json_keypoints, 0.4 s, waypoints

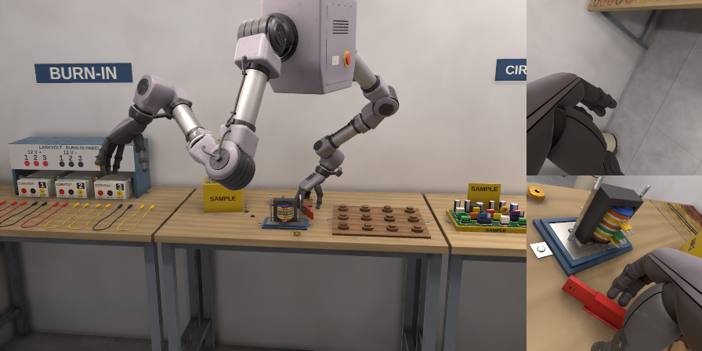R 179 -416 25, 0 0 -100, 70 72 0, 52, tips 15 13 125, 23 80 125, 5 80 125, -11 40 66, -27 38 59. L 361 395 351, -16 28 -95, -99 -2 16, 96, tips 15 12 123, 26 -105 124, 5 -106 125, -16 -106 122, -40 -102 103. Base. Camera -600 1405 686, 46 -85 -26, -88 -47 -2
{"right": {"points": [179.3, -416.4, 144.9, 153.9, -441.8, 24.9, 203.9, -390.3, 24.9], "thumb": [14.8, 13.3, 124.5], "index": [23.5, 79.7, 125.4], "middle": [5.0, 80.5, 125.2], "ring": [-11.3, 40.1, 66.3], "little": [-27.1, 37.8, 59.2]}, "left": {"points": [380.1, 361.5, 465.0, 303.5, 394.0, 360.9, 417.9, 396.3, 342.0], "thumb": [15.0, 12.0, 123.1], "index": [25.9, -105.4, 124.4], "middle": [5.0, -106.2, 125.3], "ring": [-16.1, -106.4, 121.7], "little": [-39.7, -102.0, 103.2]}, "base": [0.0, 0.0, 0.000]}

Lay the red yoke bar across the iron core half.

{"right": {"points": [161.0, -433.6, 150.3, 136.4, -460.2, 30.3, 186.6, -408.4, 30.2], "thumb": [14.9, 13.1, 124.5], "index": [23.5, 79.9, 125.4], "middle": [5.0, 80.3, 125.2], "ring": [-11.8, 40.1, 65.6], "little": [-26.7, 37.7, 59.1]}, "left": {"points": [380.0, 361.6, 465.1, 303.3, 394.1, 361.0, 417.8, 396.4, 342.2]}}
